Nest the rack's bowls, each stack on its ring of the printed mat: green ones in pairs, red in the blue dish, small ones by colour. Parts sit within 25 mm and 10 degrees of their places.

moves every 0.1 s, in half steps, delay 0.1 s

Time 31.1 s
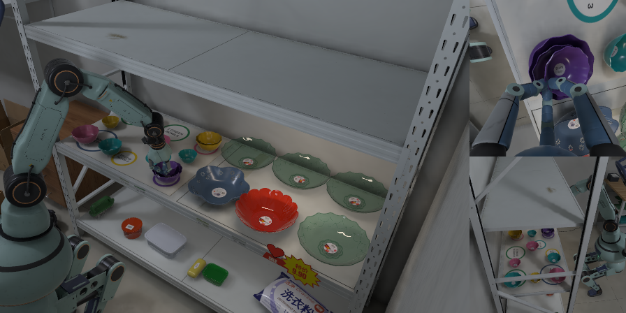C535 R439748581504598520595490529000t500493646i508504647m493503645e376629541

R500506500496500501500t500497500i502502500m497502500
Rt500495500i504502500m496503500
hold
Rm498501500
Rt500498500m498501500
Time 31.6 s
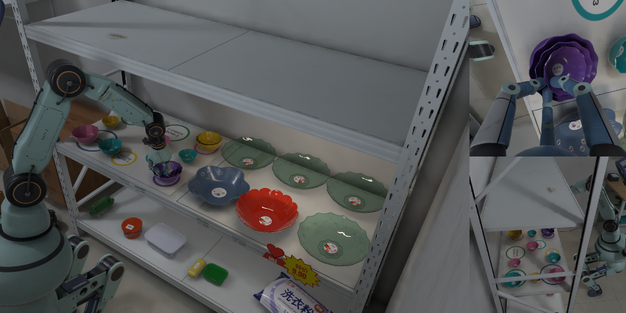C535 R439749581503598517595492530010t500487646i513507647m489506646e377630542

R500498500t500496501i503502500m497502501
R500484494m497503501
R497468489t500494501i504503500m495503501
R493460496m496503500
R491464511503500500500m497502500
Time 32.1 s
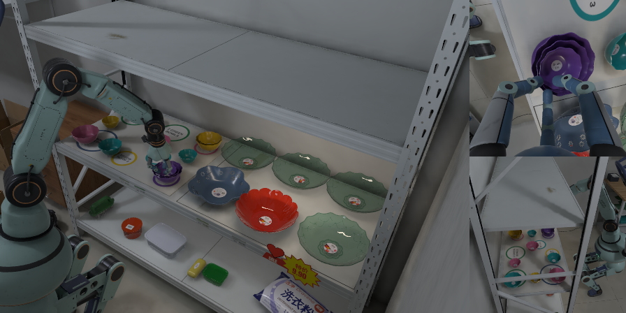C535 R438743580503598517595492530021t500481647i516509647m484509646e374628540

R484482544506500500500
R475502574507500499500
R469514594510500496500
R467516601511500497500
R467514601513500499500
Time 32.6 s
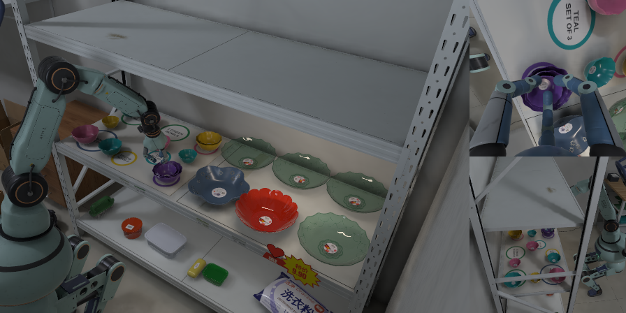C535 R431743600505597524595488529024t500480647i517510647m483510646e372629545

R466514603514500497500
R466514603514500497500
R468514600511500497500
R473512582510500499500
R479508562510500499500
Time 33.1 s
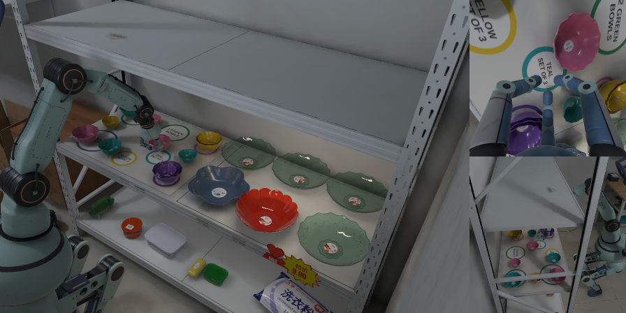C535 R422747626507594533595483527024t500480647i517510647m483510646e373634554

R490502532
R496502510
hold
hold
R501516507
R501532516500498500500t500506500i495497499m504498500
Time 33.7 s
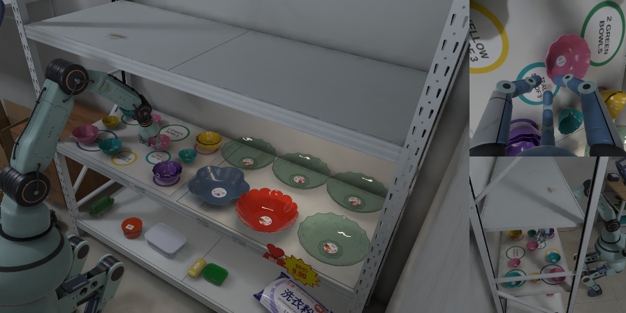C535 R421747631508593536595482527024t500480647i517510647m483510646e373635556

R501536518
R501528513i495497500m504498500
R501516504t500506500i496498500m504497500
Rt500505500i496498500m504497500
Rt500505500i495497500m504497500
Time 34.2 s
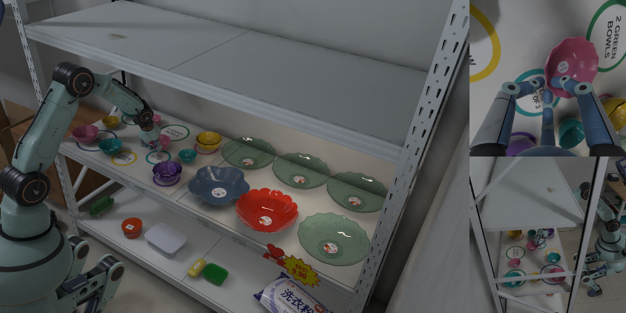C535 R421755634507593536594482528011t500488647i512507647m488507647e376639560

Rt500506500i496497500m505497500
Rt500501500i500499500m505498500
Ri500500499m505497500
Rt500503498i497498498m502499499
Rt500509496i489493494m507496495
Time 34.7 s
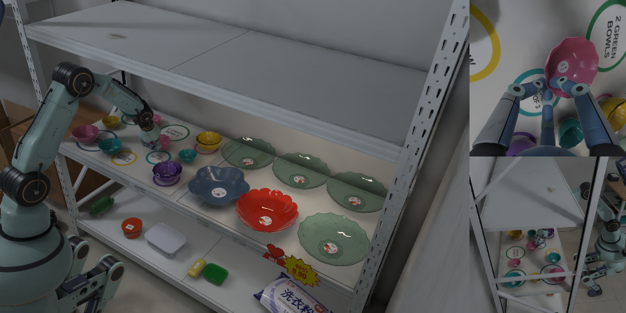C535 R421754634507593536594482528004t500490647i511506647m493504647e376639560

R500496500t500515493i482490490m514492490
R496474501503500500500t500517490i479488486m519490486
R489448503t500516491i480487486m518490487
R469430505503500500500
R446432507
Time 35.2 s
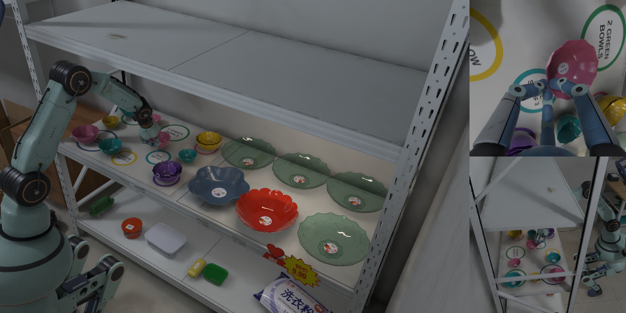C535 R419747634507592537594481527000t500494646i508506647m494503646e371634556

R425454511501498499500
R408480514
R401492515
R398496515501498501500
R398500515
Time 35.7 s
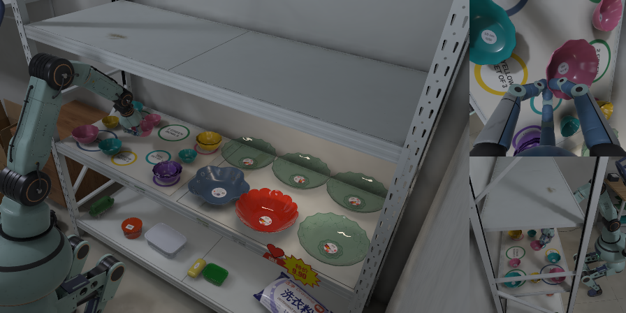C535 R396738638508592538594480528000t500494646i508506647m494503646e361628550

R398500515499498501500
R398500515499496501500
R398500515
R398500515
R398500515501498501500
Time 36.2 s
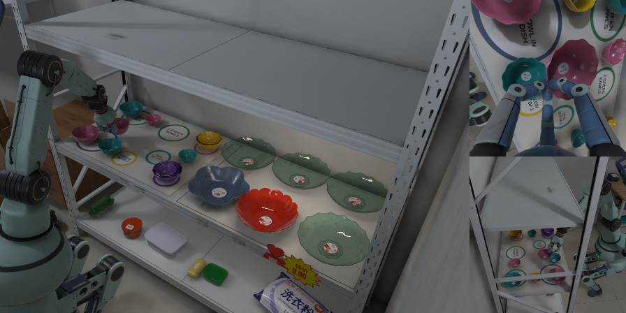C535 R368738642507592538593480530000t500494646i508506647m494503646e354626550

R401500512
R404500512499498501500
R422500511499498501500
R442500509
R470500504
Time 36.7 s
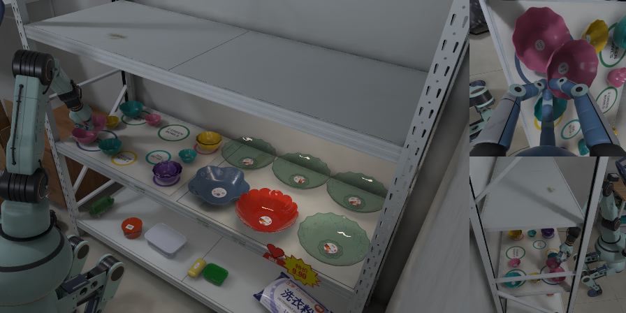C535 R343738645507592538593480532000t500494646i508506647m494503646e349627553

hold
R500500500
hold
R497500500
R479500504501498501500
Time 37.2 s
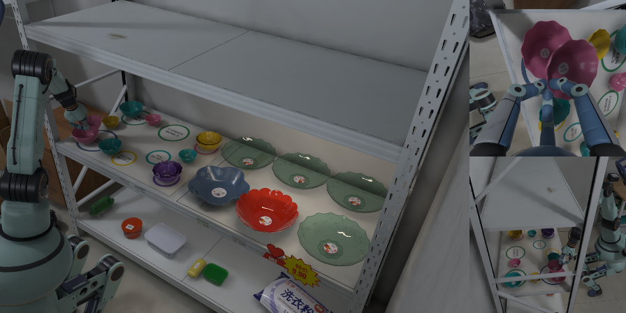C535 R341738645506592538593481532000t500494646i508506647m494503646e348627553

R457502508500498500500
R452514508493500501500
R462526506489500503500
R479532507484498504500
R491536503482498504500
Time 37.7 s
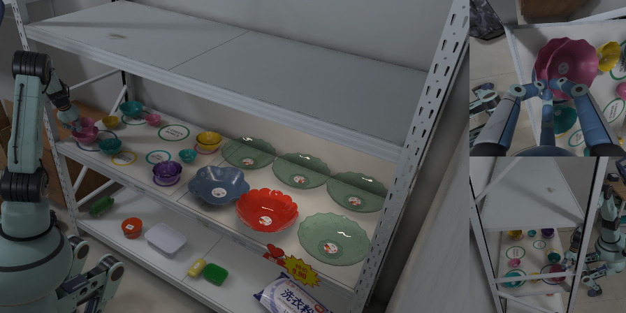C535 R331743647504595531593485534000t500494646i508506647m494503646e345630560

R500530500486500503500
R501522499490500501500t500511493i485490490m513493491
R500516500493500501500t500504498i495496497m505497497
R501514501493500501500t500499500i501500500m499501500
R501508501t500497500i503502500m497502500
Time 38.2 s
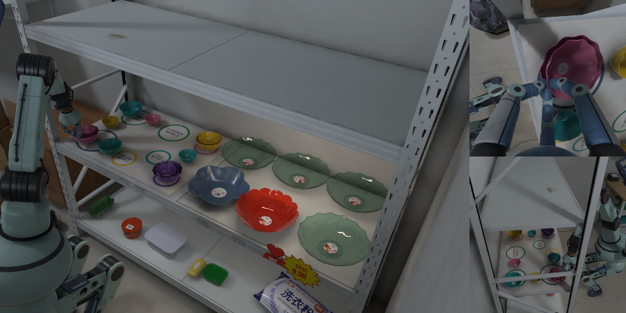C535 R331749647503598521593490536001t500493647i509507647m493503646e344635566

Rt500495500i504502500m496503500
Rt500492500i505502499m495503500
Rt500492500i504501499m495504501
Rt500493500i501500499m495504501
R499498499t500496500i502500500m494504501
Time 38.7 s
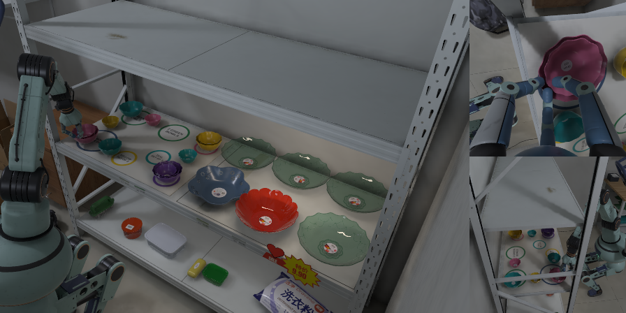C535 R331749647503598521593490536015t500484646i514509646m488507646e344635566

R499486496499502499500t500499500m494503501
R497472491t500497501i503501501m492504501
R502462493m497501500
R507462502501500499500t500498500i502501500
R521476527504504499500m502499500
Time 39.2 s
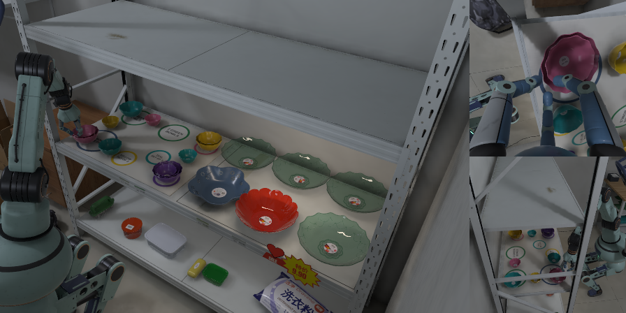C535 R331742646504598521593489535024t500480647i517510647m481511647e345632562

R536496554507506499500
R547508574510506499500
R551508584511508497500
R552508586513508496500
R555510586516508496500
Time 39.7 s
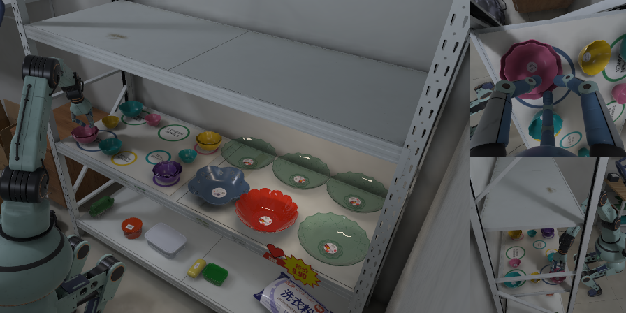C535 R343743666507596528595485527024t500480646i517510646m483510647e347640572

R556510587516508496500
R554508587513506496500
R552510586513508496500
R554510587516508496500
R554508587514508495500
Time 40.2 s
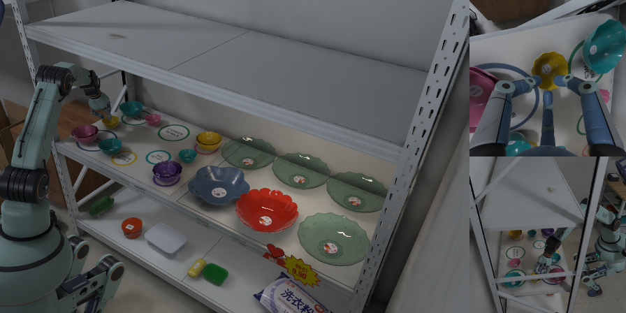C535 R358745690512591539596480518024t500480646i517510646m483510647e350655585

R551508584513508496500
R544508572513506496500
R532506550510504496500
R517502526
R507502510
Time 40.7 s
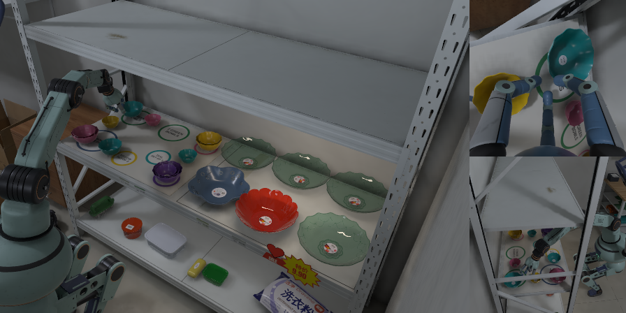C535 R368747706517588545596476512024t500480646i517510646m483510647e352670594

hold
hold
R507514507
R514528514501500499500t500504500i496498500m505497500
R512534516
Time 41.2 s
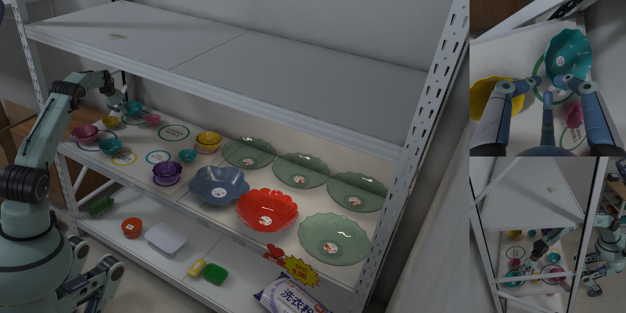C535 R370750708517587546596475512022t500481646i517510646m483510647e352674595

R505526511t500504500i496498500
R503516506t500504500i496497500m505497499
Rt500504500i496497500m505497499
Rt500504500i496497500m505497500
Rt500504500i495498500
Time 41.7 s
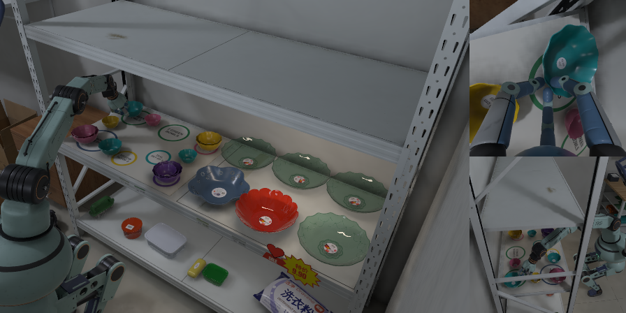C535 R371754709517587546596475511008t500487646i511506647m491506646e352677597

Rt500504500i495498500m504498500
Rt500504500i499500500m503498500
Rt500505500m500500499
Rt500504498i491495495m508496496
R500496500t500509494i483490489m514492490
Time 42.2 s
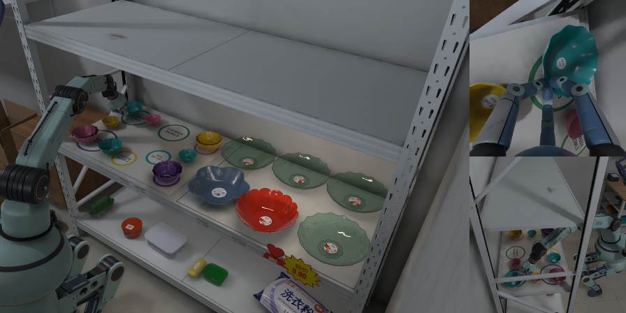C535 R371754709517587546596475511002t500492647i510506647m493504647e352677597

R501470496t500512492i478487485m519489487
R506444489501504501500
R516440462500510503500t500512493m518492488
R528452437496516501500i481488487m516495489
R537470417496522501500i483488487
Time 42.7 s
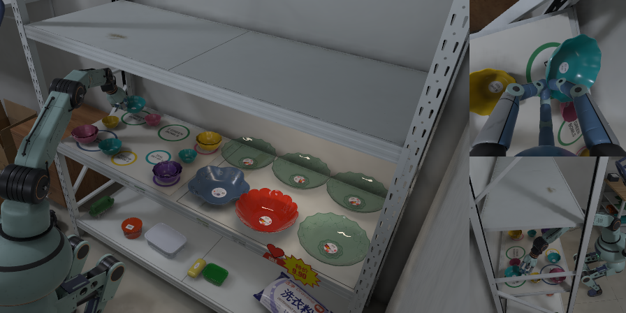C535 R375742702520587544597476505000t500493645i506506646m495497644e354664590

R543490406496526501500
R547500402496526501500
R546502403496526501500i484487488
R546500403496528501500
R546500400494528503500
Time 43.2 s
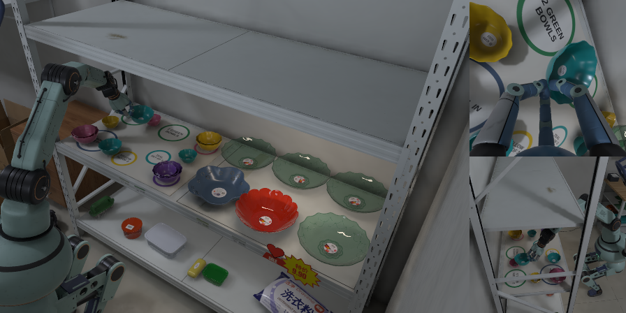C535 R387741675528589536596477481000t500493645i505506646m495497643e358645575

R544500402496526504500
R544500405497526503500
R547500402496528501500i485486488
R546502400494528503500
R546502400494526503500
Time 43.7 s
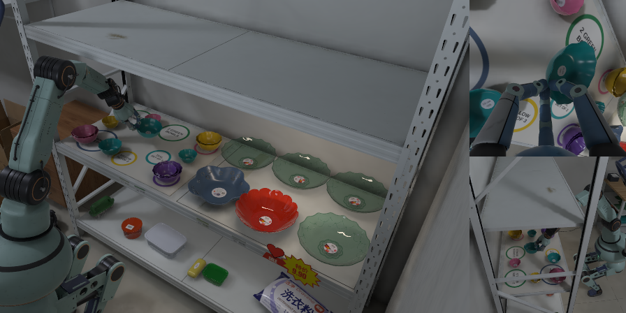C535 R400741647534590526589479458000t500493645i505506646m495497643e360634562

R544500407497524503500
R537500423497522503500
R528500443497518500500
R515500469497510500500
hold
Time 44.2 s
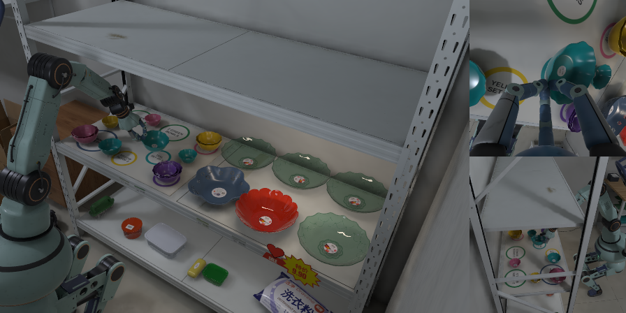C535 R408741629536591519581480444000t500493645i505506646m495497643e361629553

hold
hold
R507506496499506499500
R513516490500512497500
R510536493502510493500
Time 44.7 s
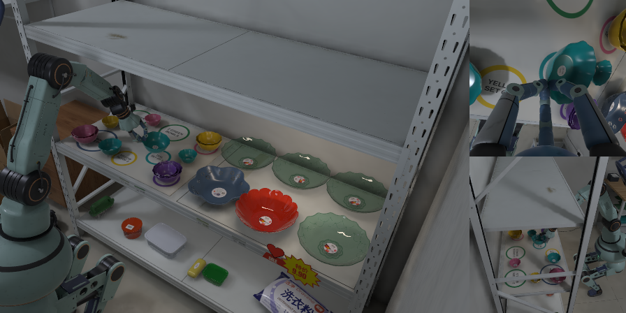C535 R410742628537591517578479441000t500493645i505506646m495497643e362630554

R503550497503506489500
R499544499504502490500
R499528499504500493500t500509495i488490492m512497494
R499520499t500503498i496496497m504499498
R499516501500498497500t500499500i501500500m499501500
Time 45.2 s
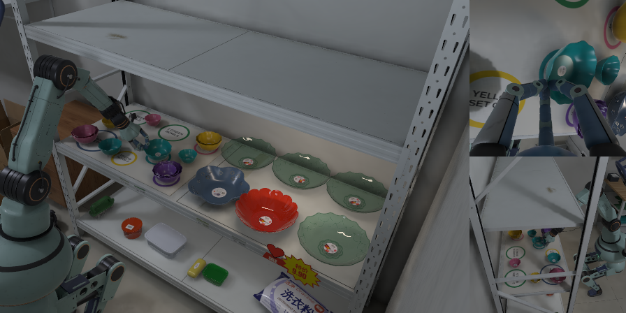C535 R410752627544588518574475438000t500492645i505506646m494497643e363634560

R500510500t500497500i503502500m497502500
R500504500501500499500t500495500i504502500m496503500
Rt500497500
R500500500i504502500m498503500
R499496499t500496500i505502500m496506502
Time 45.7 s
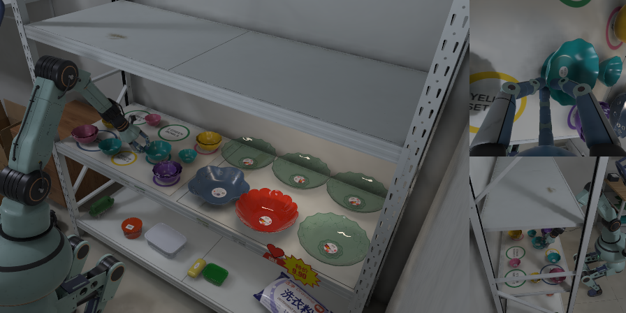C535 R410753627545587519575475438007t500487646i510508646m490500644e363634560

R497484497i505501500m496507502
R492470494t500494500i506501500m494508502
R485460493t500496501m495506502
R473460495499496501500t500497501
R451476495499490504500
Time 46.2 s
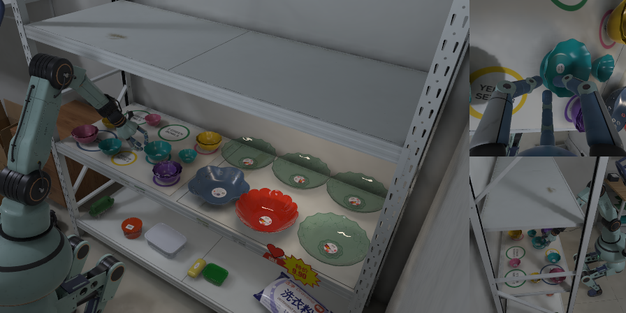C535 R407745626545587519575475439022t500481646i516510646m483509646e360630555

R428494494497484506500t500499500
R414502494496480507500
R407504493496480507500m500501500
R401506493496478507500
R400506494496476507500
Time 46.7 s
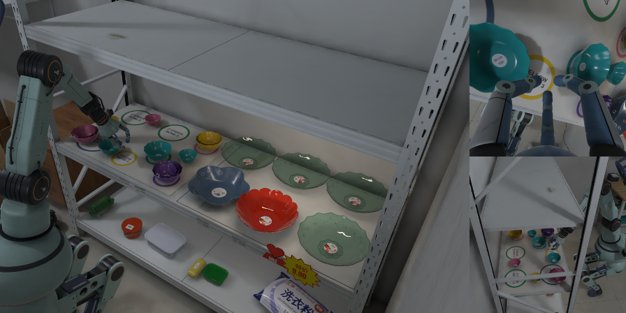C535 R383745624536590524586477455023t500480646i517510646m483510647e354626549

R403506494496478507500
R408504494496478507500
R425504494496482507500
R446504496497488506500
R472502499
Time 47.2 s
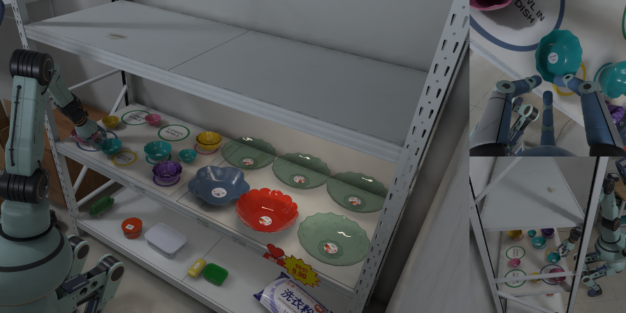C535 R361746623528592526594480471023t500480646i517510646m483510647e351624548

R490500501499498501500
R500500500
hold
R501504501
R501520507500498503500
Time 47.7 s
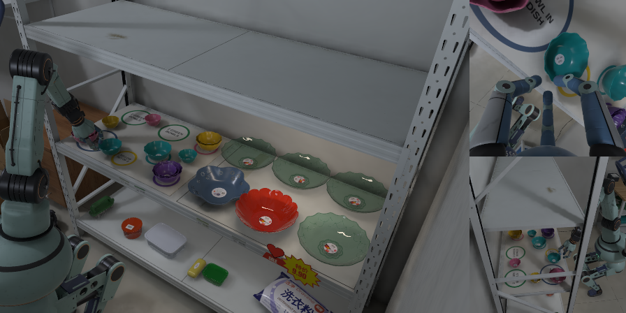C535 R360747623527593526594480472023t500480646i517510646m483510647e350624548

R501534510t500505500i496498500m504497500
R504536510
R506530509t500505500m504497500
R503516503t500505500i496498500m505497500
Rt500505500i496498500m505497500
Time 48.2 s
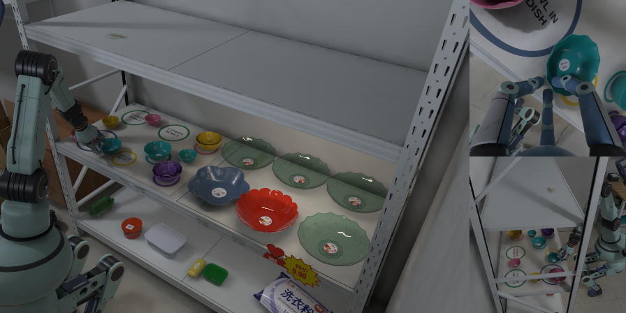C535 R360754625526593526595481473013t500486647i513508646m487507647e351628555

Rt500505500i496498500m505497500
Rt500505500i496497500m505497500
Rt500505500i496497500m505497500
Rt500505500i500499500m505497499
Rt500503498i495497497m506497497
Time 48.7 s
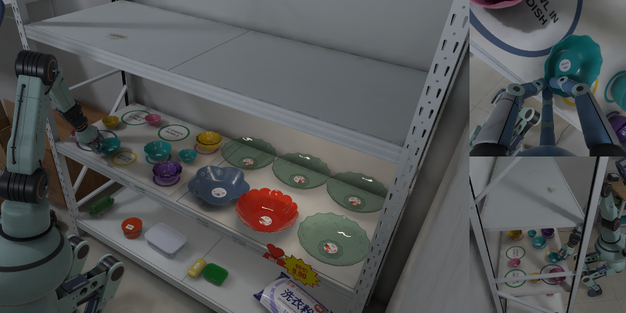C535 R360754625526593526595481473003t500492647i510506648m492504648e351628555

Rt500508494i487493491m513494491
R501496501t500513491i481489487m519490486
R504472501t500514491i481489487m519490486
R511446500501500499500
R533432496t500513493
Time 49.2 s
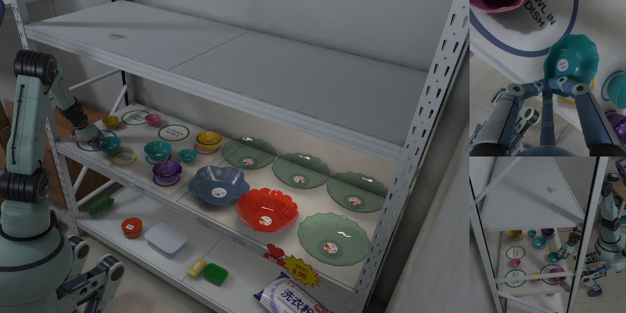C535 R361748625526593527595481473000t500493645i509505646m494503646e351626550

R558432497500502497500m518490487
R581454494
R595480492
R602494491501502499500
R605498491
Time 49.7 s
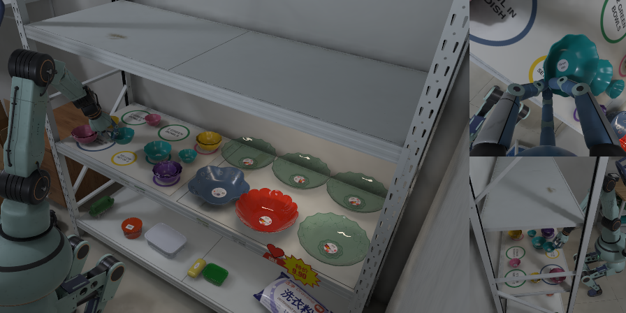C535 R384738623527593527594481472000t500493646i509505646m494503646e354623542

R602500491500502500500
R599500491
R581500492
R561500494500502497500
R534498498
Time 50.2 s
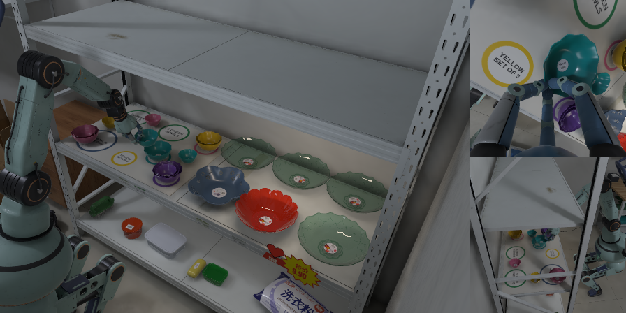C535 R408738621527593526594481471000t500493646i509505646m494503646e360625545

hold
hold
hold
R521500496
R543502492
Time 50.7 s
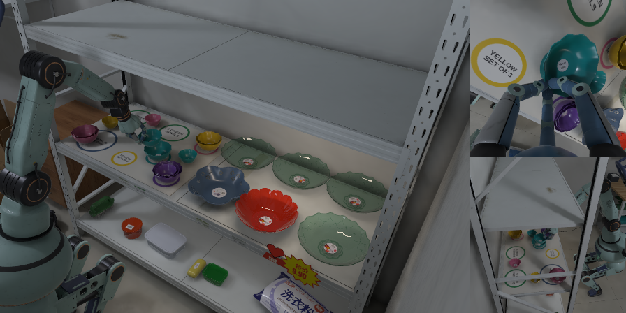C535 R410738621528592526593481470000t500493646i509505646m494503646e360625545

R538514494494500506500
R527526496488500511500
R516532499487502512500
R506530500488502511500
R500524500491500508500
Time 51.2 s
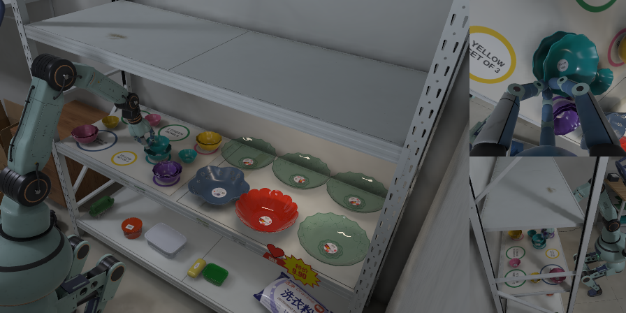C535 R417744620519597518595486471000t500493646i509505646m494503646e366630552

R500518500493500507500t500510495i486492492m514492491
R500514500494500506500t500503498i495497497m505497497
R501512501496500504500t500499500i501501500m499501500
R500508500497500503500t500497500i503502500m497502500
Rt500495500i504502500m496503500
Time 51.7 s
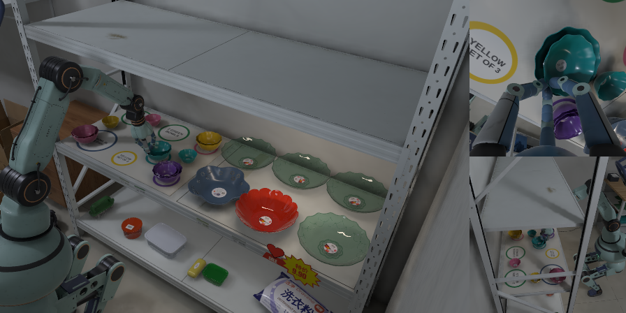C535 R417748620514598513595490472004t500491646i511507647m493504647e369633555

Rt500494500i504502500m494504500
hold
Ri500501500
Rt500498501i499500500
R500498500t500497501i501500500m498502500
R497486497i501500500
